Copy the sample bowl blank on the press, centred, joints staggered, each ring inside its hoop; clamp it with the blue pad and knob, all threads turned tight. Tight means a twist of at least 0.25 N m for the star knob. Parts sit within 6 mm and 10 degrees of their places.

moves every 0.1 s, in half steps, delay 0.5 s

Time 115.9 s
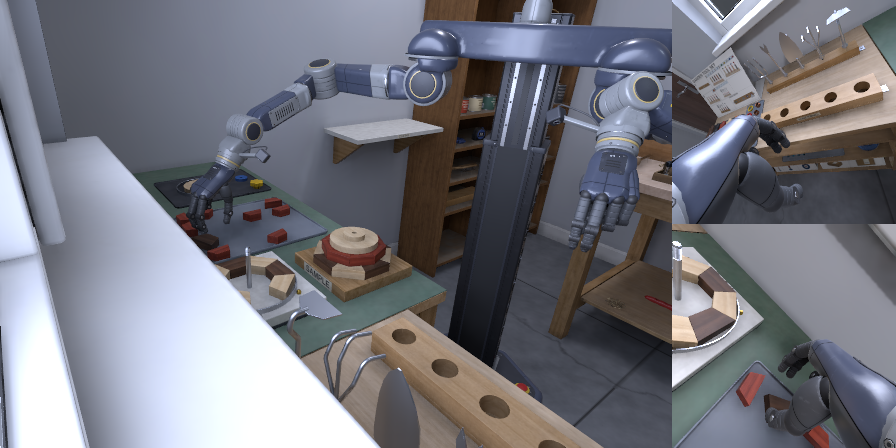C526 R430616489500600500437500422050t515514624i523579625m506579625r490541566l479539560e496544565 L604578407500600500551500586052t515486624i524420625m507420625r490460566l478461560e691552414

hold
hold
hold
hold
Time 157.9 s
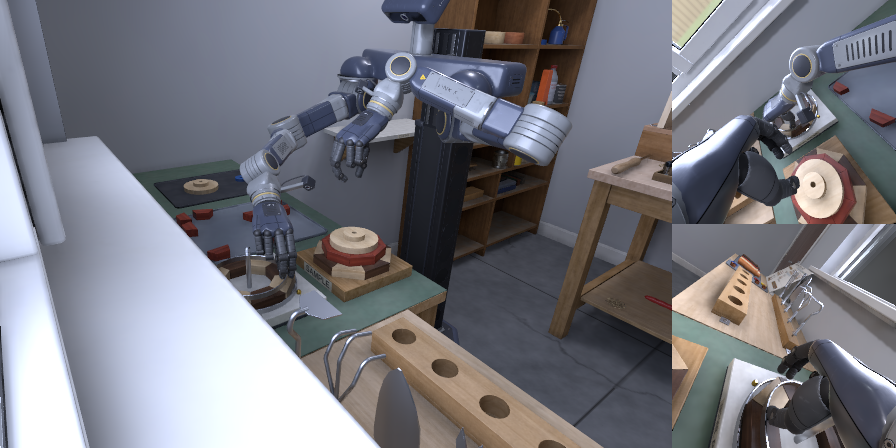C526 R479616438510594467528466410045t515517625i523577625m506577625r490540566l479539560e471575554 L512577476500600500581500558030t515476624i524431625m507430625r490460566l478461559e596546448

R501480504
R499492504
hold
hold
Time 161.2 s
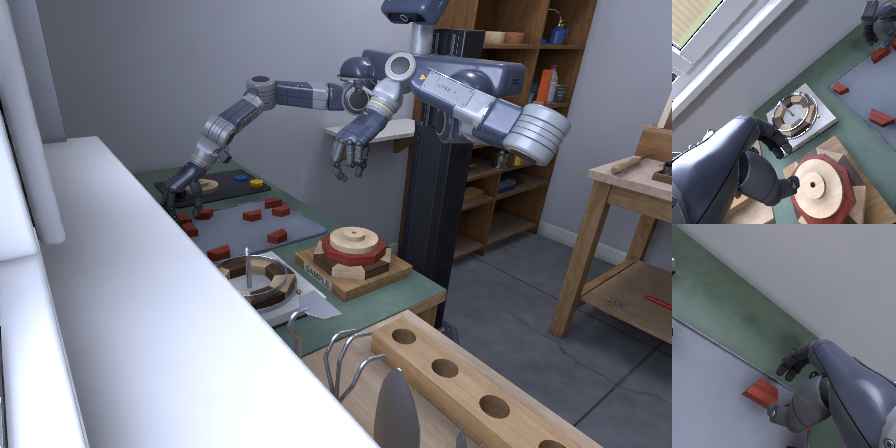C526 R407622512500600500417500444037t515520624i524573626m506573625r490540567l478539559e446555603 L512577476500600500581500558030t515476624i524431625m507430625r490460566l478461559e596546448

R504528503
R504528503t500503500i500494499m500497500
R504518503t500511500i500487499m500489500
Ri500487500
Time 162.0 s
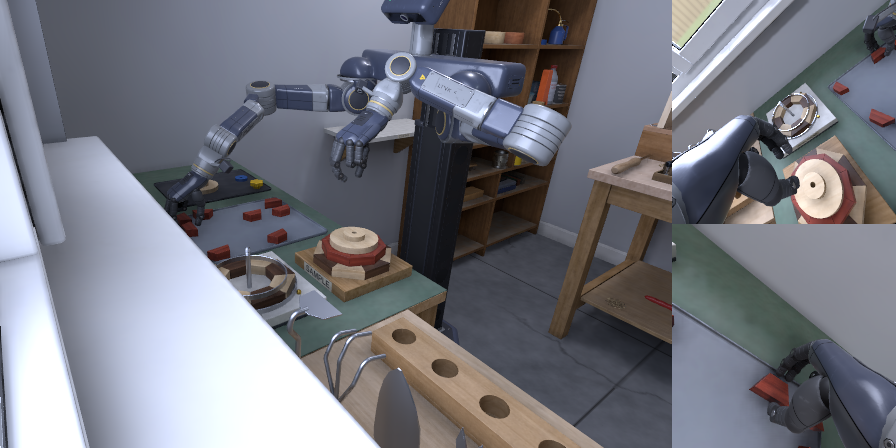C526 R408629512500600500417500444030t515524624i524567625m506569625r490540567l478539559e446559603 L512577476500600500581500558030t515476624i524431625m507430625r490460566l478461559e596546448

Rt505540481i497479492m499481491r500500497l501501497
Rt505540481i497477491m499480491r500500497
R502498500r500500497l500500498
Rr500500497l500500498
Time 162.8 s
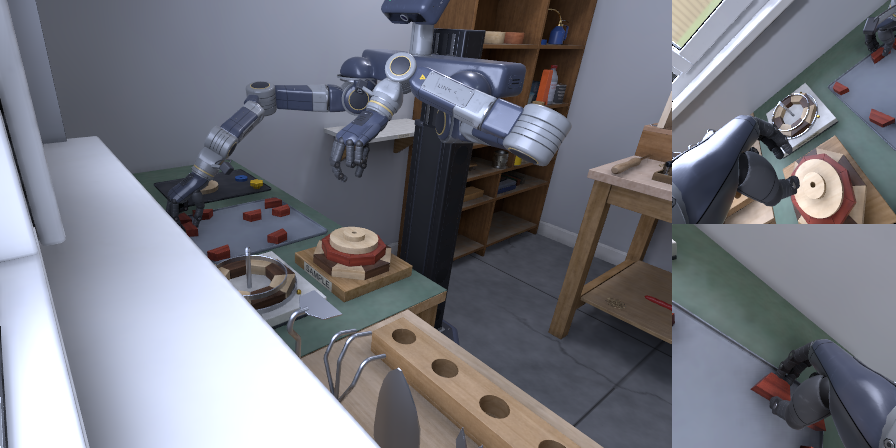C526 R408629512500600500417500444021t515528624i524565625m505565625r490540562l479540556e446559603 L512577476500600500581500558030t515476624i524431625m507430625r490460566l478461559e596546448

R500490500
R502472500r500501498l500501498e500480500
R502446502
R500422502
R502410502r499502499
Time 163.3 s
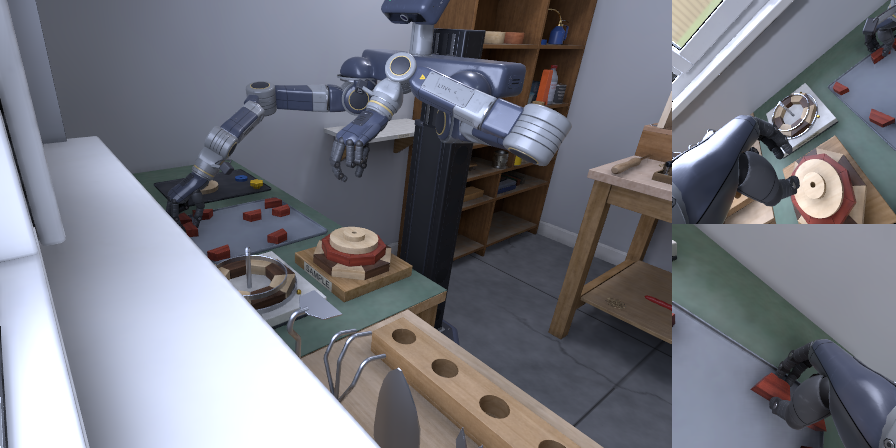C526 R408629512500600500417500444021t515528624i524564625m506565625r490541558l478541553e446559603 L512577476500600500581500558030t515476624i524431625m507430625r490460566l478461559e596546448

R502404502e504450503
R502404502e506450503
R502404500e506458499
R502418500e506466499
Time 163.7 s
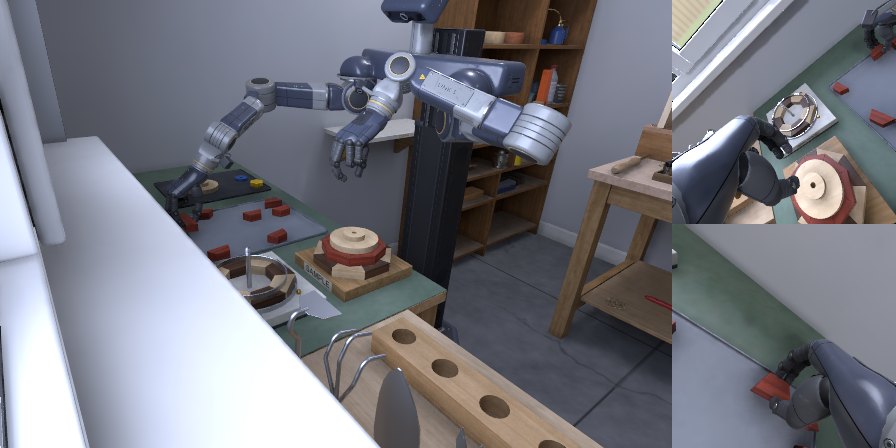C526 R408621512500600500417500444021t515528624i525564625m507565625r490542556l478542551e446553604 L512577476500600500581500558030t515476624i524431625m507430625r490460566l478461559e597546448

R502442502e505476497
R500466502e503486494
hold
R502496500
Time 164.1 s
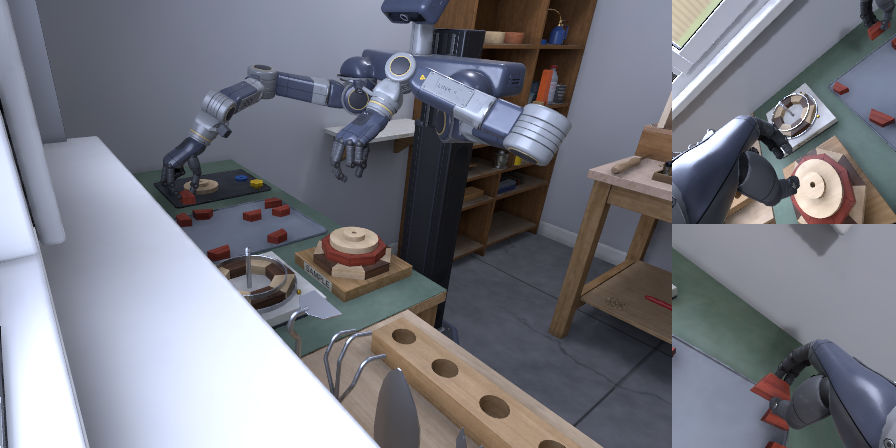C526 R408600512500600500417500444021t515528624i525564625m507565625r490543556l478542551e447543605 L512577476500600500581500558030t515476624i524431625m507430625r490460566l478461559e597546448

hold
hold
Le492512497
Le481534493
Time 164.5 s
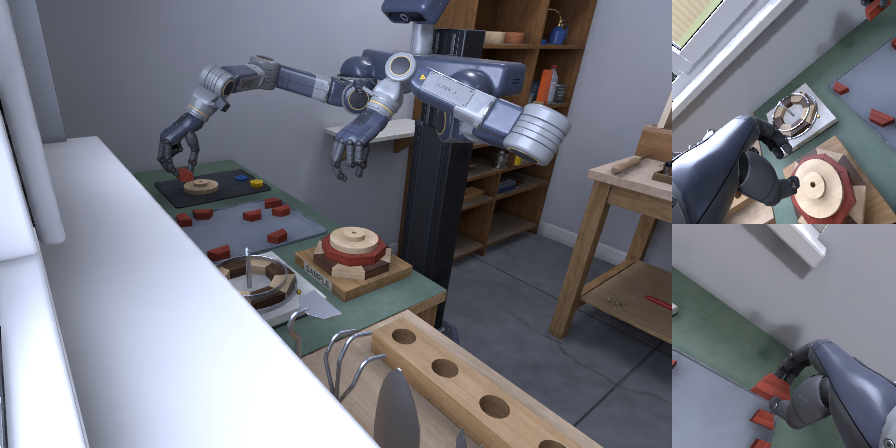C526 R408589512500600500417500444021t515528624i525564625m507565625r490543556l478542551e448539604 L512577476500600500581500558030t515476624i524431625m507430625r490460566l478461559e596546448

Le475544492
Le481532495
hold
hold
B500501500
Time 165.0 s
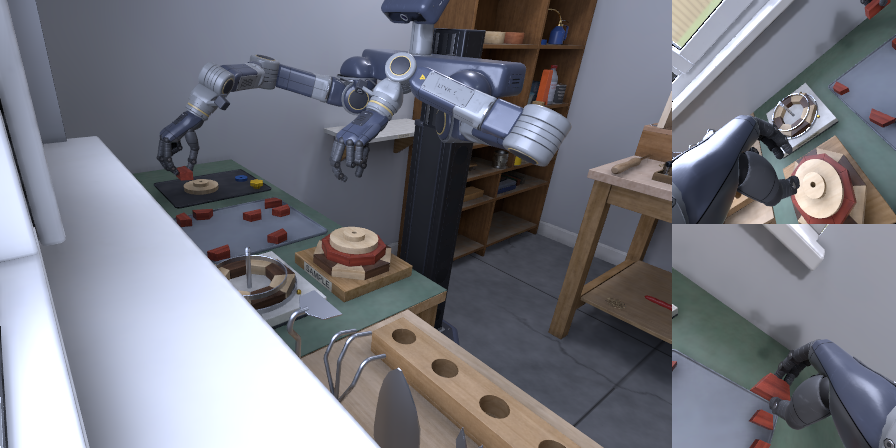C526 R408589512500600500417500444021t515528624i525564625m507565625r490543556l478542551e448539604 L512577476500600500581500558030t515476624i524431625m507430625r490460566l478461559e595549447

B500508504
B500519510
L505500497502500500500 B501532517
B501544523
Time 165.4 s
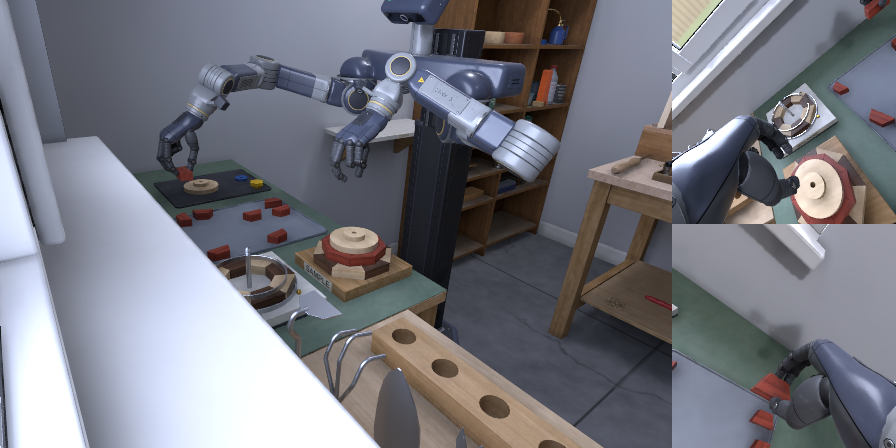C526 R408589512500600500417500444021t515528624i525564625m507565625r490543556l478542551e448539604 L512577476500600500582500558030t515476624i524431625m507430625r490460566l478461559e593553447

B500552527
B500558530
B500560532
L501498504 B500559532
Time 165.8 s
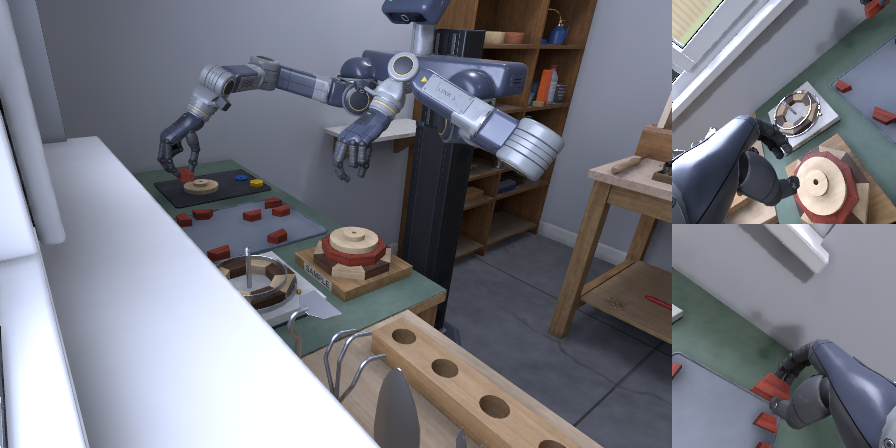C526 R411590505501600499418500443021t515528624i525564625m507565625r490543556l478542551e451539595 L516577472500600499580500559030t515476624i524431625m507430625r490460566l478461559e600553441

Rt506541480i496477491 B500556530
B501550526
B501541521
B501530516
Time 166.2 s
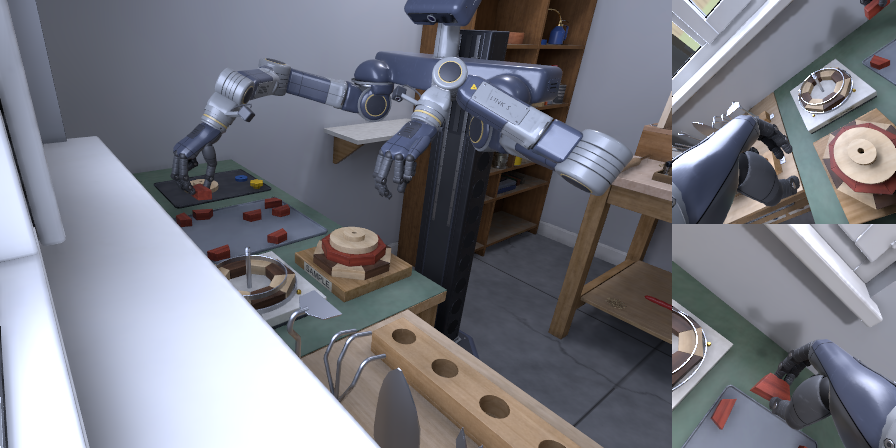C526 R433589472500600500423500436021t515528624i525564625m507565625r490543556l478542551e465539564 L540577448500600500575500566030t515476624i524431625m507430625r490460566l478461559e627553425

B500517509
hold
hold
hold
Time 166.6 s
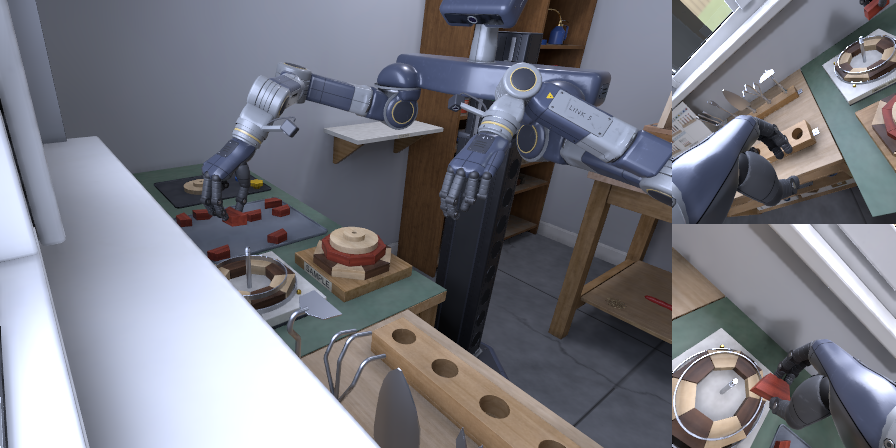C526 R456589441500600500429500429021t515528624i526564625m507565625r490543556l478542551e479539538 L566578427500600501569500572030t515476624i524431625m507430625r490460566l478461559e652553412

hold
hold
hold
hold
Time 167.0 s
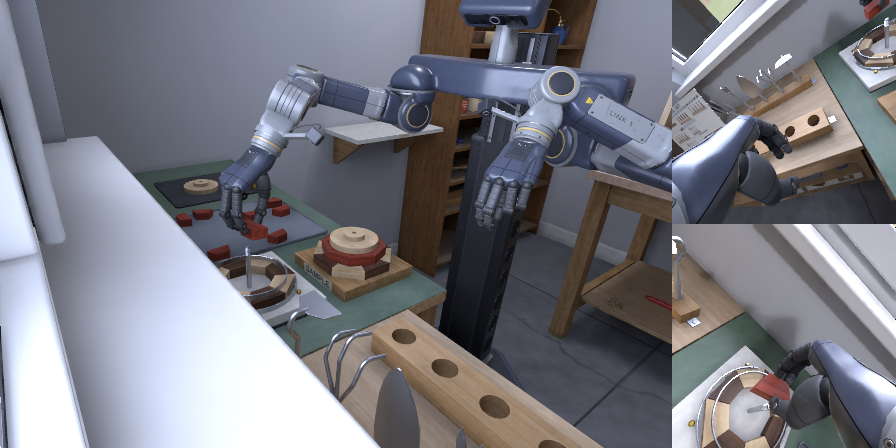C526 R463589434500600500431500428021t515528624i526564625m507565625r490543556l478542551e482539534 L572577422500600500567500574030t515476624i524431625m507430625r490460566l478461559e656553410

hold
hold
hold
R506508501500520500500
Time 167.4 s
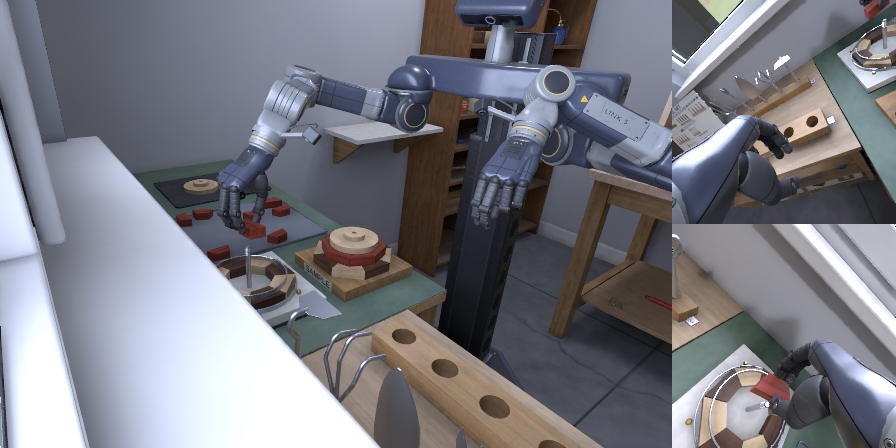C526 R462589434500600500431500428021t515528624i526564625m507565625r490543556l478542551e482539533 L572577422500600500567500574030t515476624i524431625m507430625r490460566l478461559e657553410

R512518500500540500500t507541479
R516522498500550500500
R516524498500556500500e520492448
R516526498500558500500
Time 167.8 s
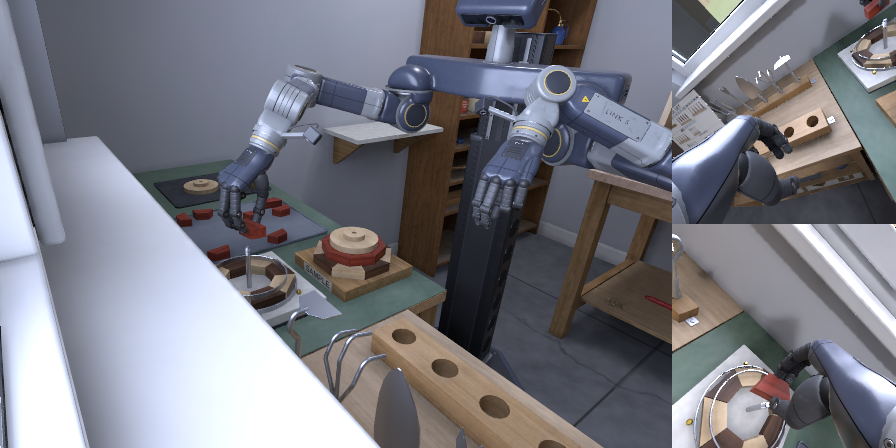C526 R462589434500600500431500428021t515528624i526564625m507565625r490543556l478542551e482539533 L572577422500600500567500574030t515476624i524431625m507430625r490460566l478461559e657553410

R516524498500558502500
R516526498500558500500
R516526498500558500500i494476490m498482492
R516526498502560500500e538518433
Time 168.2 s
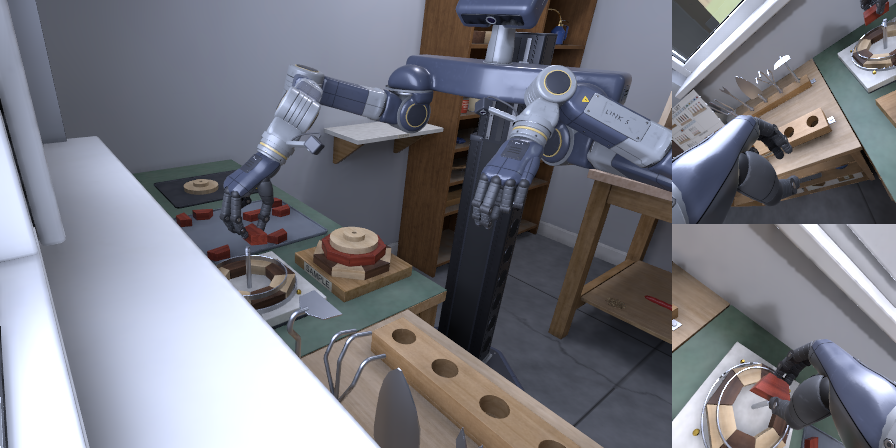C526 R465594434501600500413500451021t516528624i526564625m507565625r490543556l478542551e485538525 L572577422500600500567500574030t515476624i524431625m507430625r490460566l478461559e657553410

R516526498502560500500
R516526498500558500500
R516528500500554500500
R512526502500542500500t503540480
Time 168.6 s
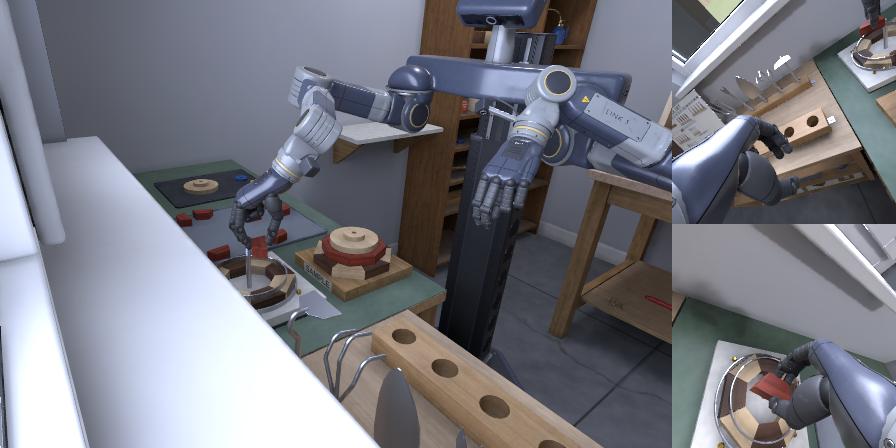C526 R468599433500600499400500494021t516528624i526564625m507565625r490543556l478542551e490541513 L572577422500600500567500574030t515476624i524431625m507430625r490460566l478461559e657553410

R508524501500526500500
R504514503500512502500t501540481
hold
hold
